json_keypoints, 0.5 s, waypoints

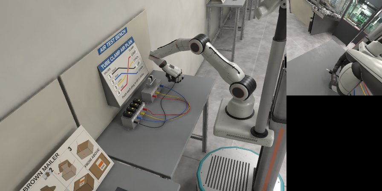R 564 -269 27, 2 -7 -100, -99 -15 -1, 0, tips 25 52 155, 26 80 157, 9 63 96, -14 59 85, -31 57 77. Base. Camera 26 1228 1122, 39 -70 -60, -91 -40 -13
{"arm": {"points": [562.2, -260.5, 146.4, 574.1, -267.1, 26.8, 554.3, -270.2, 26.6], "thumb": [24.8, 52.1, 154.7], "index": [25.9, 79.5, 156.8], "middle": [9.5, 62.8, 95.7], "ring": [-14.2, 58.8, 85.3], "little": [-30.8, 57.1, 77.2]}, "base": [0.0, 0.0, 0.000]}

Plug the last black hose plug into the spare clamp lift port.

{"arm": {"points": [507.1, -220.4, 154.7, 525.9, -223.6, 35.8, 508.6, -233.7, 35.1], "thumb": [25.8, 62.2, 149.6], "index": [27.7, 69.9, 151.8], "middle": [9.5, 62.8, 93.1], "ring": [-14.2, 60.5, 82.0], "little": [-30.3, 58.3, 74.7]}, "base": [0.1, 0.0, 0.000]}
